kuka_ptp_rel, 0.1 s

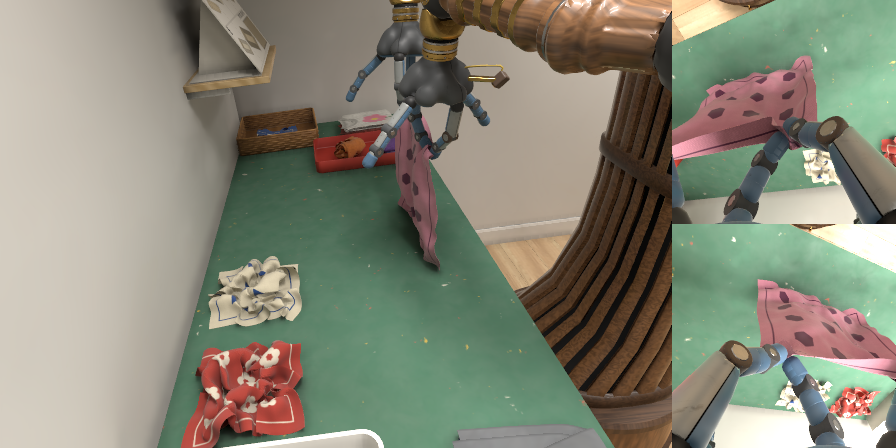R joints 42 101 -110 128 83 -60 22, 528 -93 307, 5 13 -99, 42 90 14, 0, tips 0 -9 178, 140 0 161, 0 11 178, -140 0 161. L joints 55 72 -97 129 71 -89 11, 526 144 287, 6 -12 -99, -45 88 -14, 0, tips 0 12 180, 146 0 157, 0 -5 172, -146 0 157. Torso joints 481. Base. Camera 731 965 644, 0 -85 -52, -99 7 -10

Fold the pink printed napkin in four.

R: PTP_REL {A1 -0.33, A2 -0.35, A3 -0.30, A4 -1.22, A5 0.13, A6 0.17, A7 -0.90}
R: GRIP(0.0)
L: PTP_REL {A1 -0.33, A2 -0.08, A3 -0.05, A4 -1.20, A5 -0.10, A6 0.40, A7 -0.79}
